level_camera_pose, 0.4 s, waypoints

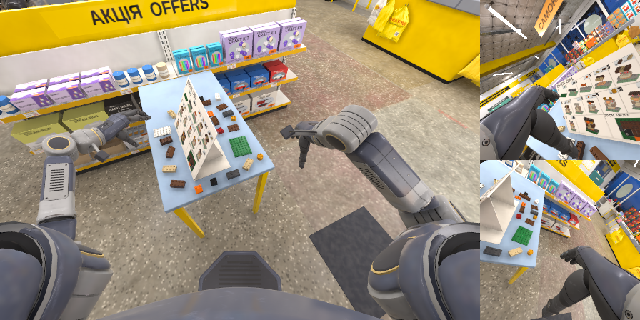R 187 445 342, 0 100 0, 0 0 100, 96, tips 15 -12 123, 21 106 124, 4 106 125, -13 107 122, -28 104 102. L -384 498 471, 29 83 49, -40 56 -72, 96, tips 15 12 123, 21 -106 124, 4 -106 125, -13 -107 122, -28 -104 102. Base. Head 0 56. Camera 1514, 0 83 56, 100 0 0
R547611335500600500500500600096t500500500i500500500m500500500r500500500l500500500 L404624368529583549460556428096t500500500i500500500m500500500r500500500l500500500 B500500500 E500500

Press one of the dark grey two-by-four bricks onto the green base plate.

L399627372536577553457564436096
